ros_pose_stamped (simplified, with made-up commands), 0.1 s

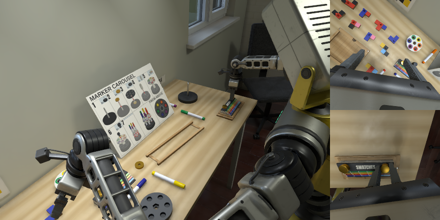R 434 -509 49, 0 0 -100, 26 -97 0, 24. L 491 478 222, 43 25 -87, 50 -87 0, 110. Base. Camera 46 621 732, 51 -66 -56, -80 -60 -3
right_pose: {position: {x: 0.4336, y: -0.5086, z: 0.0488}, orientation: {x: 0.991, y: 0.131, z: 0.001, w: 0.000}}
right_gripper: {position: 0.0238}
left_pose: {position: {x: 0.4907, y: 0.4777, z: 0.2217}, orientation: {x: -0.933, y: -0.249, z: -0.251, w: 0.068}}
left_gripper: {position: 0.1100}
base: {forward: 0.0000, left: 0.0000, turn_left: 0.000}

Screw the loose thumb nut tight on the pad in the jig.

right_pose: {position: {x: 0.4335, y: -0.5085, z: 0.0488}, orientation: {x: 0.995, y: -0.104, z: 0.001, w: 0.001}}
right_gripper: {position: 0.0178}
left_pose: {position: {x: 0.4906, y: 0.4778, z: 0.2217}, orientation: {x: -0.933, y: -0.249, z: -0.251, w: 0.068}}
